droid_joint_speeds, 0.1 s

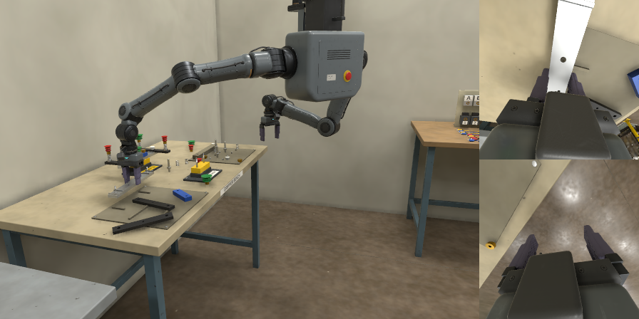R joints 12 -5 -21 100 -1 -113 23, 456 -78 92, 0 0 -100, 0 -100 0, 94. L joints 75 77 -115 49 -55 22 22, 315 762 53, 0 0 -100, -74 -67 0, 40. Torso joints 526. Base. Camera -1113 1159 544, 80 -53 -28, -55 -83 -3

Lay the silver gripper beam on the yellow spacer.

[0.03, -0.01, -0.01, 0.04, 0.00, -0.07, 0.01, 0.00, 0.08, 0.03, 0.02, 0.02, -0.09, -0.04, -0.05, 0.73, 0.004, 0.000, 0.000, 0.00]
